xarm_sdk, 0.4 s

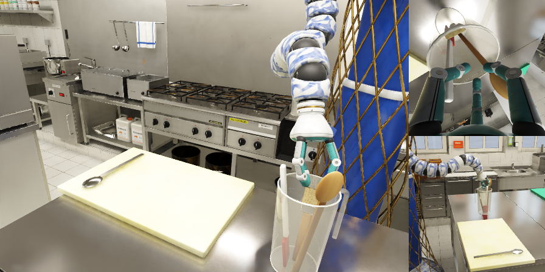R 525 461 261, 12 44 -89, 13 88 46, 29, tips 0 -22 147, 19 11 146, -20 12 146. Camera 916 907 585, -27 -89 -38, -96 28 3
arm.set_servo_cartesian([524.6, 461.5, 261.3, 152.8, 2.7, 169.9])
arm.set_gripper_position(175)
arm.move_thumb(0.0, -22.3, 146.6)
arm.move_index(19.4, 11.2, 146.4)
arm.move_middle(-19.9, 11.5, 146.3)

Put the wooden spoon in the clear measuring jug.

arm.set_servo_cartesian([519.3, 402.5, 324.9, 153.0, 2.4, 170.1])
arm.set_gripper_position(418)
arm.move_thumb(0.0, -43.3, 146.6)
arm.move_index(37.4, 21.2, 146.4)
arm.move_middle(-36.9, 21.5, 146.3)
